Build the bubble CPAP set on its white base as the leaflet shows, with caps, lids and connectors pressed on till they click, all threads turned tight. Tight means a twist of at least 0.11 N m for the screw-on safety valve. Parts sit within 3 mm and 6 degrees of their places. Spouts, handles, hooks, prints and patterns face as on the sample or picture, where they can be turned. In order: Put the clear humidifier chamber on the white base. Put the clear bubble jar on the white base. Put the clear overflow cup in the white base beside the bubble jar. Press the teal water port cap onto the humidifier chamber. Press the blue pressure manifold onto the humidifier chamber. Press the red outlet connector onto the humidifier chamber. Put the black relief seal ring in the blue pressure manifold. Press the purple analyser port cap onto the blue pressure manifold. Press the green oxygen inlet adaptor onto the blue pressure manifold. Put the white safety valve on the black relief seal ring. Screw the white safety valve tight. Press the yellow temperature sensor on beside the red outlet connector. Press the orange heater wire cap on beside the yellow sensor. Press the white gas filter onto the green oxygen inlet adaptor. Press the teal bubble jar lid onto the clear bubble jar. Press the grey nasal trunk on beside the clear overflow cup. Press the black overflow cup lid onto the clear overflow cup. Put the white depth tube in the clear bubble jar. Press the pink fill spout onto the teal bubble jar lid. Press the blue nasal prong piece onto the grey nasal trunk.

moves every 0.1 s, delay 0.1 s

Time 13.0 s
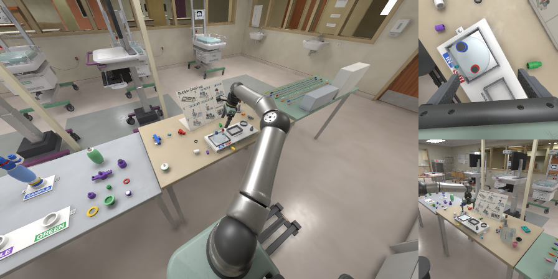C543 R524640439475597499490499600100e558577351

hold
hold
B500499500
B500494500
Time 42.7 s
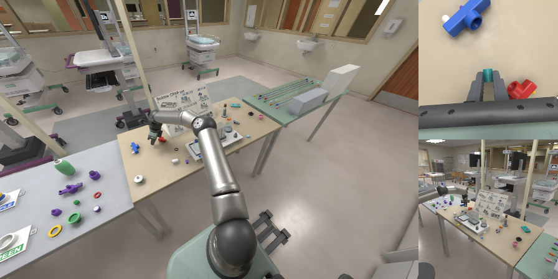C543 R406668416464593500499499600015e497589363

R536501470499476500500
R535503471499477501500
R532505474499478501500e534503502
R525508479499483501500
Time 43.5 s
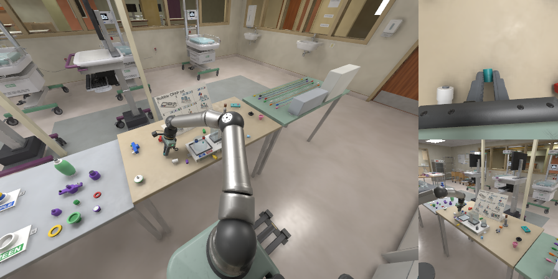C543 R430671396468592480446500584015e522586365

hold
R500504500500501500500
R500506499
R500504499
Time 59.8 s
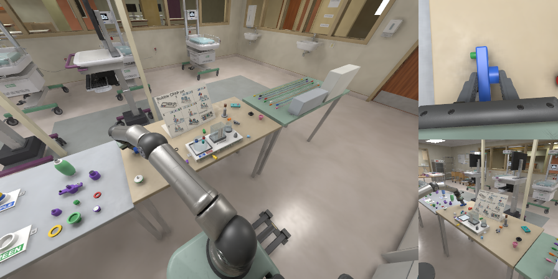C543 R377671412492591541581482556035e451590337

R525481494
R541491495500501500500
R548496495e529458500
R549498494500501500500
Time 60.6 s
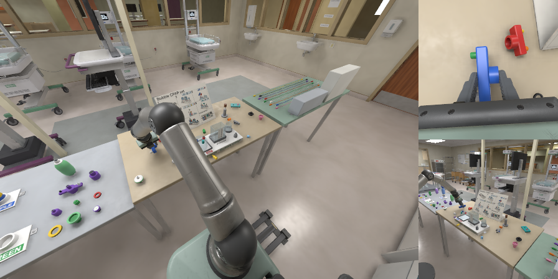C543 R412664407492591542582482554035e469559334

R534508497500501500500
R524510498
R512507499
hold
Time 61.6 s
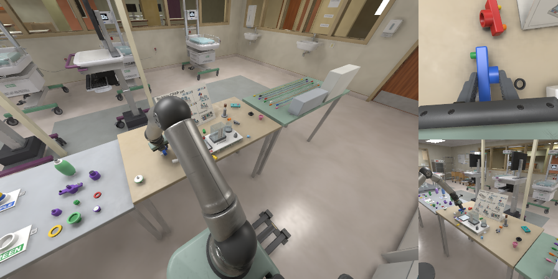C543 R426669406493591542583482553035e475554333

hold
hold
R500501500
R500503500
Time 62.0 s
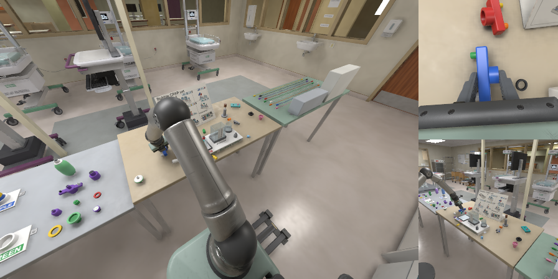C543 R426670406493591542582482553035e474555333

R500504500
R500503500
hold
hold
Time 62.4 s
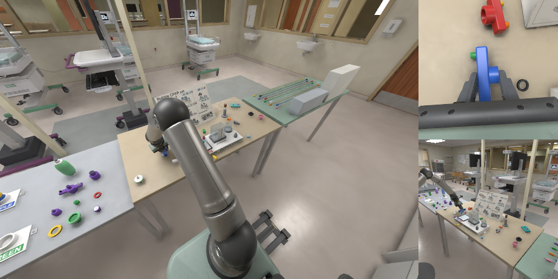C543 R426671406493591542583482553035e474555333

R500502500500500500510
R500502500500500500509
hold
hold
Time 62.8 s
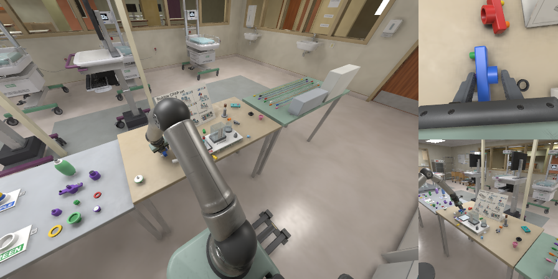C543 R426671406493591541582482554044e474555334

R500493499
R500481498500500499500
R501471498501496493540
R500470499502488484540
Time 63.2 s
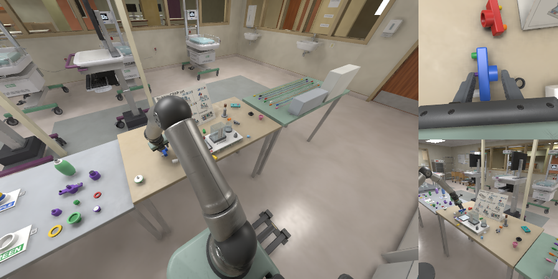C543 R426666406494591542582480554044e475553332

R498472499502483478540
R499477500501483475536
R499482500500483475500
R499487500498483475500
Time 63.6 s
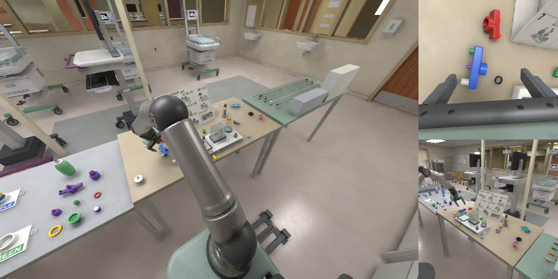C543 R426655405511589544559458569110e473551329

R499491500497484475500
R498494500497484475500
R499496499496485474500
R500498500494486474500
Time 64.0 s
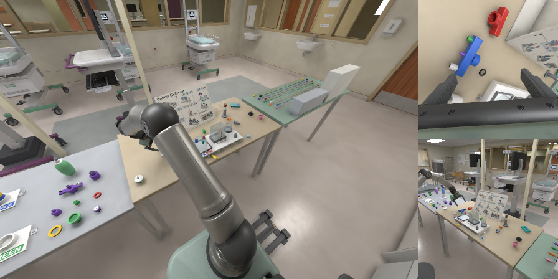C543 R425650405536581547515446582110e467557329

R498501500493486475500
R498504500492486475500
R498508499491487474500e481530505
R499512500490488474500
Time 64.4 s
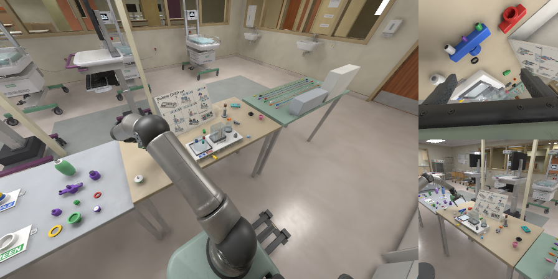C543 R424651405555568548477458587110e458567330

R499516500490489475500
R498520499489490475500
R497523499489492478500
R498521500491494483500
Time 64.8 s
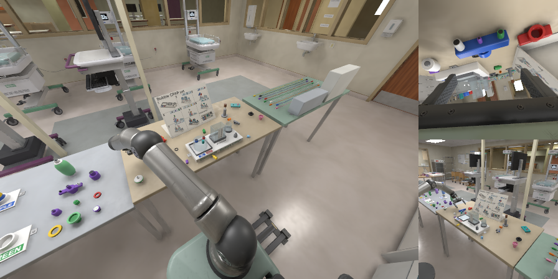C543 R424659405571552548451487586110e449583332

R500514500495496489500
R500507500
hold
R500500500500500500500
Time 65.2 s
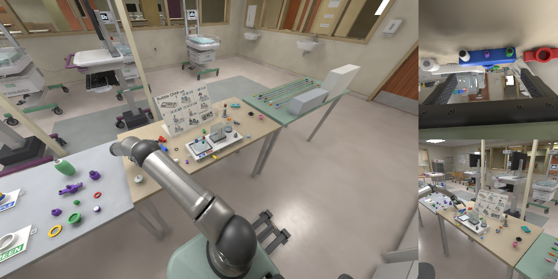C543 R423664405575545548446500584110e445594332

hold
hold
R501505502
R503512503500501501500
R504515503
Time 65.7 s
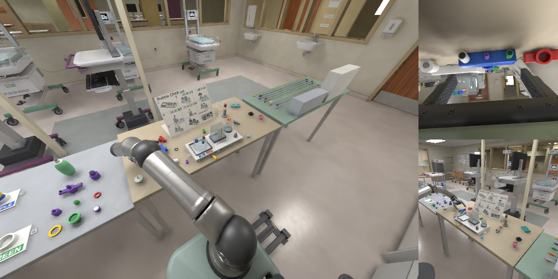C543 R424666405575545548447500585110e445595332

R504515503
R503513502
R502510501
R501506500
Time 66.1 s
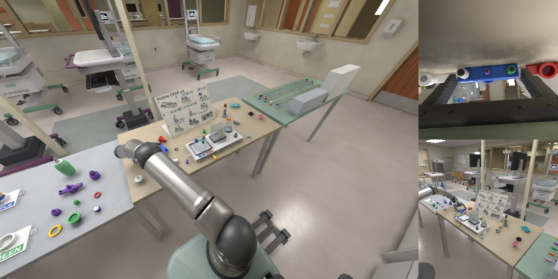C543 R425672406575546547447499585110e445599333

R501504501
R500502501
hold
hold
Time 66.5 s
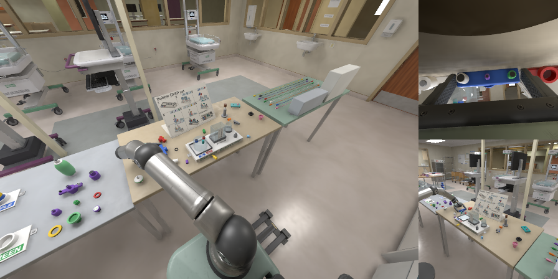C543 R425673406575546547447499585110e445600334

R500500500500500500460
R500500500500500500460
R500500500500500500460
R500500500500500500490
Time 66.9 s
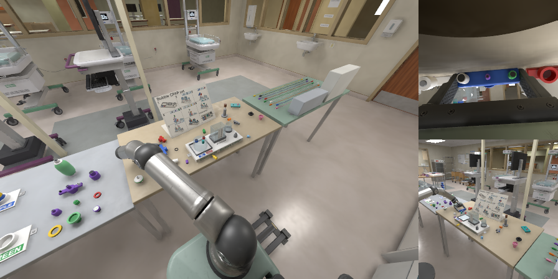C543 R425673406575546547447499585099e445601334

R500500500500500500490
R500500500500500500490
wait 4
R499487498499500501500
R499474497498500503500
R509466498494500509500
R521463499489500516500
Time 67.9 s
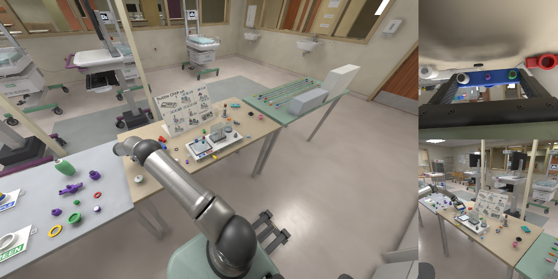C543 R425667406574548547447499585099e446595333

R528460499487500521500e552427510
R528462499486500522500e558436508
R529466500485501522500e559447505
R530470500485501522500e560456502
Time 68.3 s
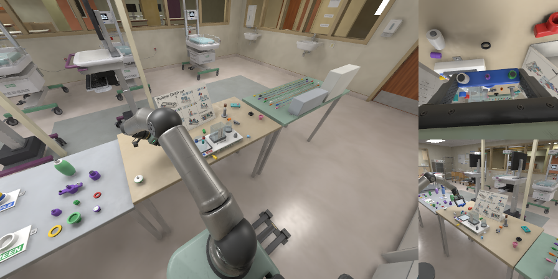C543 R437649405553578534447500585099e466565336

R530476500485500523500
R530481500485500523500
R530486500485500523500
R529490500485500524500
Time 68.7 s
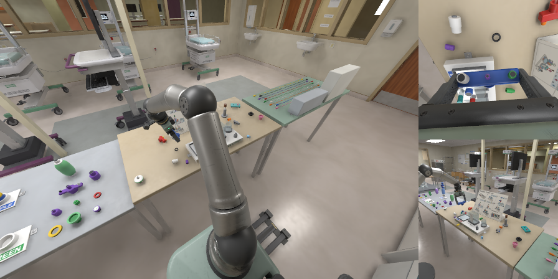C543 R451639405522596514447500585099e492548337

R529494500485500524500
R530497500485500523500
R530499500485500523500
R529501500484500523500
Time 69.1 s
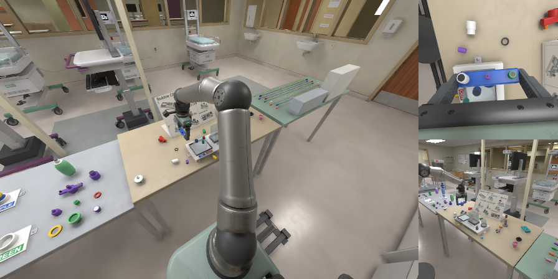C543 R464636405487599492447500585099e516546339

R529504500485500523500
R528507500486500522500
R523510500489500518500
R515512501492500512500
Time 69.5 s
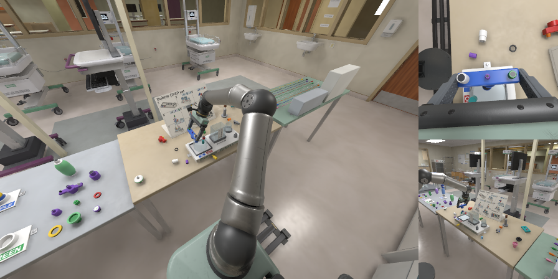C543 R476638405455585472447500585099e536554344

R508509500496500506500
R503503500499500502500
hold
hold
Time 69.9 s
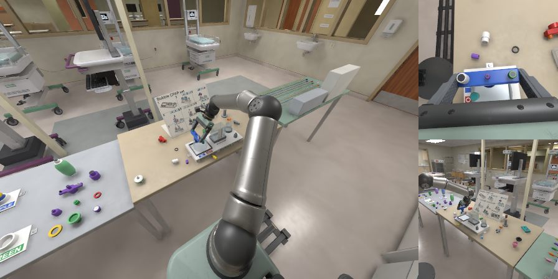C543 R479641405448579467447500585099e544561347

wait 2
R500501500
R500502501500500499500
R499503502
R499505501500501499500
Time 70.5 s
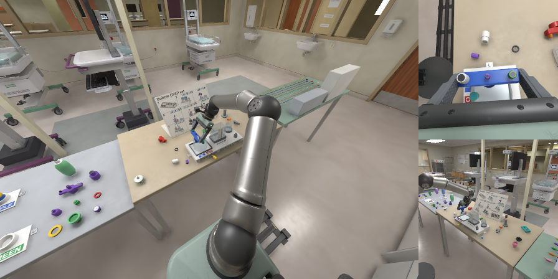C543 R479642405449580467447500584099e543561348

R501506500
R501505500500500500500
R500505500
R500506500
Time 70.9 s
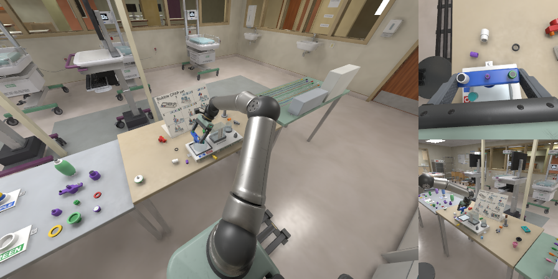C543 R479644405449580468447501585099e543561348

R500506500
R500506500
R500505500
R500505500
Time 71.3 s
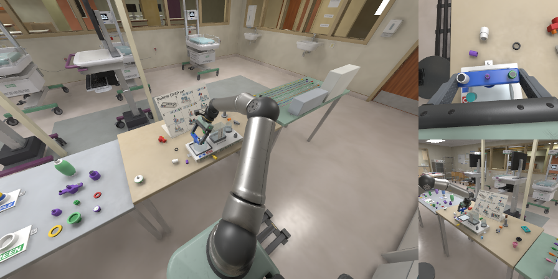C543 R479647405449580468447501585099e543563349

R500506500
R500508500
R500511500
R500513500
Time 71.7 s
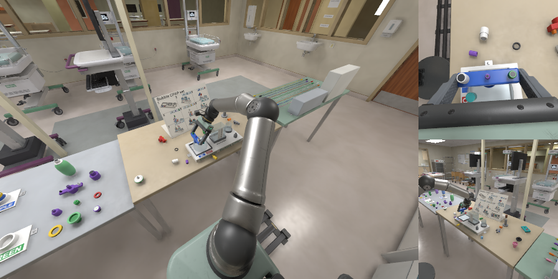C543 R479647406449579467447500585099e543563350

R500516500
R500518500
R500501501500500499500
hold
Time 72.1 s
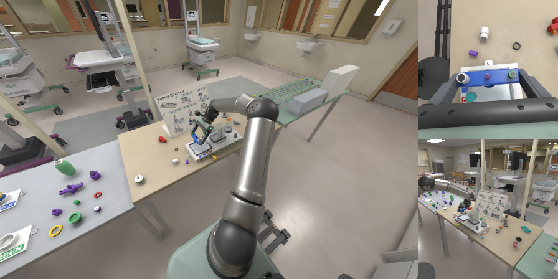C543 R479647406448579467447500585099e543564351

hold
hold
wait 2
R500500500
hold
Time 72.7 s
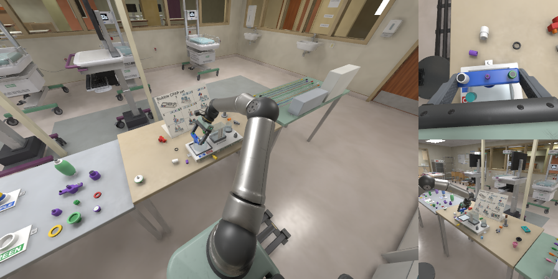C543 R479647405449580467447501585099e543563350

hold
hold
R500500500500500500510
hold
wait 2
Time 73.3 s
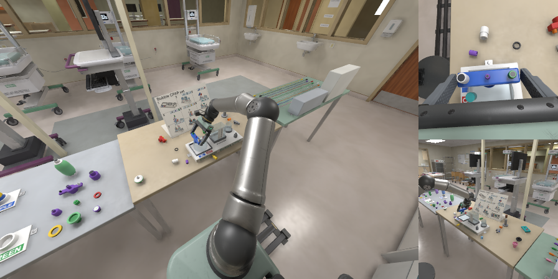C543 R479647405449580467447501585109e543563349

R501498501
R504488503
R505476504500501499500
R500466506499504498500
R491465508498507496500
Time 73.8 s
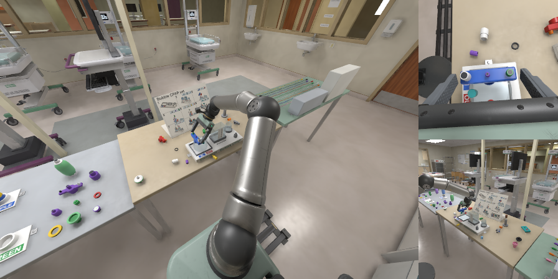C543 R480641406449580468448501585109e543561348

R476476512497513493500
R464490514495519490500
R458498514495522489500
R459501514496523490460
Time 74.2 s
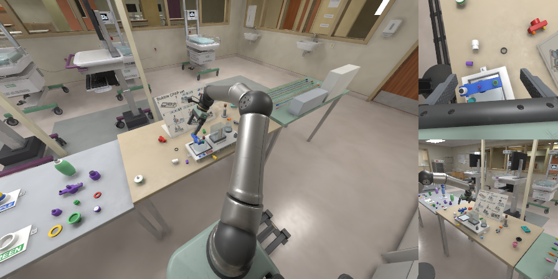C543 R471631411452584473466510593109e533557347

R460504514496523491460
R459509515496523492460
R459515514497523492484
R460521514497523493500
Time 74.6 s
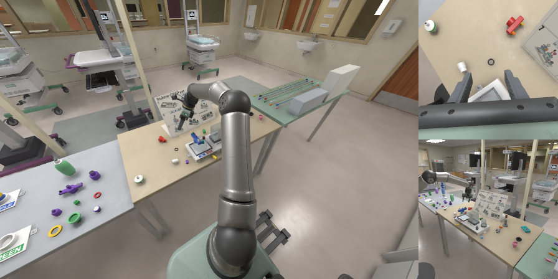C543 R453633418457589484502519598054e518557350

R460526514497523494500
R461530514498523494500
R463532513499522495500
R465534513499522496500
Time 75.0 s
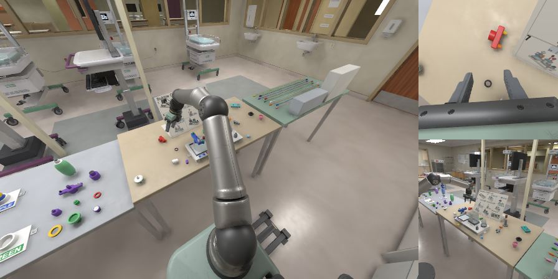C543 R435644424463593494538522590052e501565353

R467535513499521497500
R470534511499518497500
R477528508500514498500
R483520506500510499500
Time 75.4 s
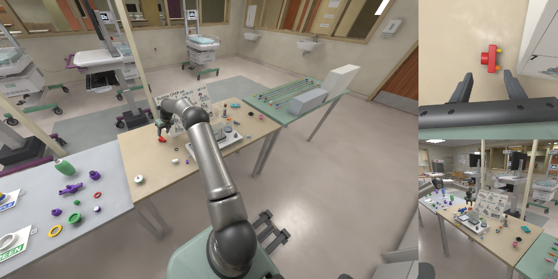C543 R420659429467595502565521573052e486577355

R492509503500506500500
R498503501
hold
hold
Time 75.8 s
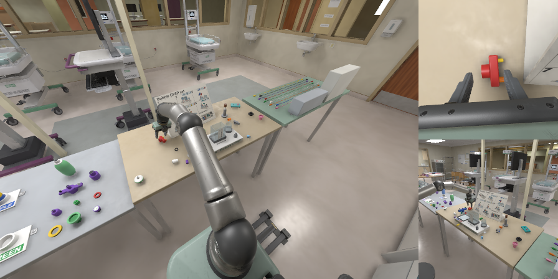C543 R416664431469595506572520566052e481582355

R499505500
R498511500
R497515500
R498515500
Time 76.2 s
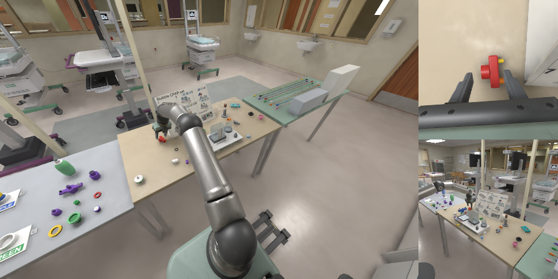C543 R415667431468595506572520566052e481583356

R498513501
R499511501
R499507500
R500503500
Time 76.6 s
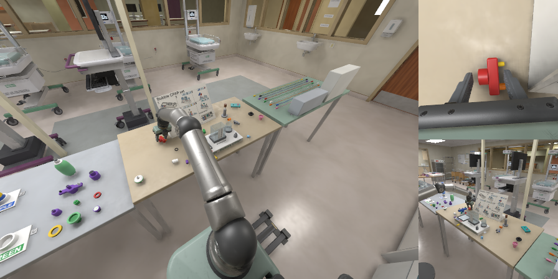C543 R414673431468595506572520566052e480587357

hold
R500501500500500500460
R500500500500500500460
R500500500500500500460
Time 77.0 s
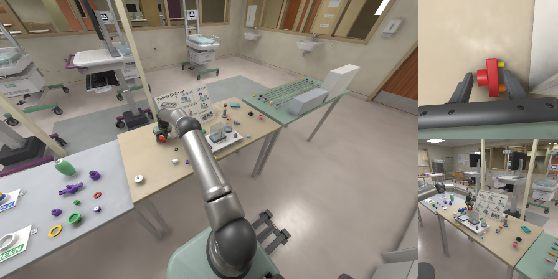C543 R414673431468595506572520566041e480587357

hold
hold
hold
R503490498501496499500
R505481495503490498500
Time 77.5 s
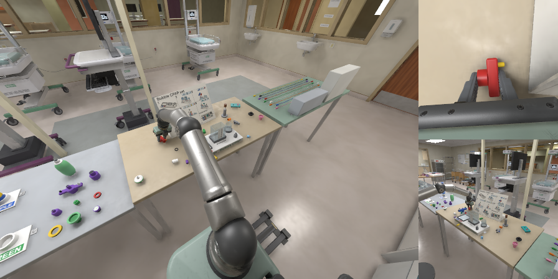C543 R414673431469595506572520567033e480587357

R506483492504483495500
R506493490505477493500
R505498488505474493500
R506498489505473493500
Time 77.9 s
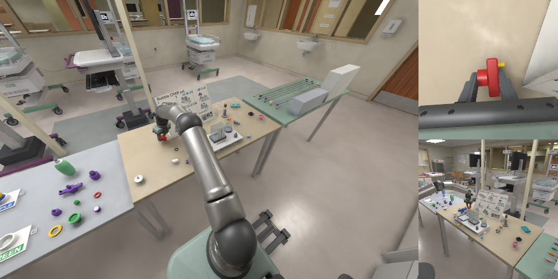C543 R417667427475597504550510586033e481581355

R505499489504473493500
R505500488503473494500
R505499489503473494500
R506499489503473494500
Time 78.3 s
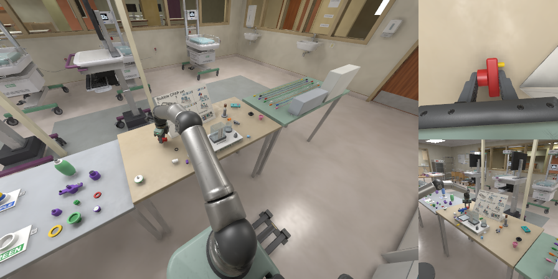C543 R420667422483599501511501599033e481579354

R505500488502473494500
R505500489501473494500
R505500489500473494500
R505500489500472494500
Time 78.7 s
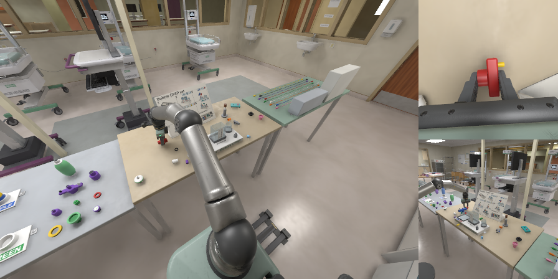C543 R421667418491600499474499597033e481577353

R505500489500472495500
R505500489499473495500
R506500489498473495500
R505500489497473495500
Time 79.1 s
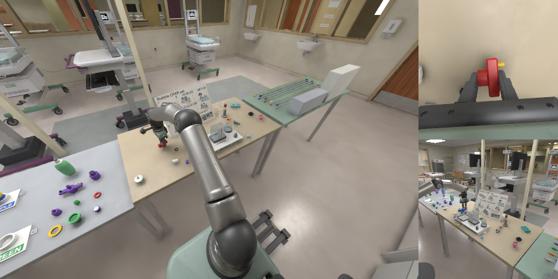C543 R424667412502600497432504573033e481576353

R505500489497473496500
R505501489496473496500
R506501488495473496500
R505501489495473496500
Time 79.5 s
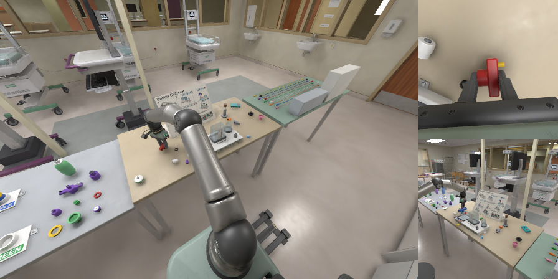C543 R426667408509599494411511544033e481576353

R505500489495473496500
R505501488494473496500
R505502489493473496500
R505503489492473497500
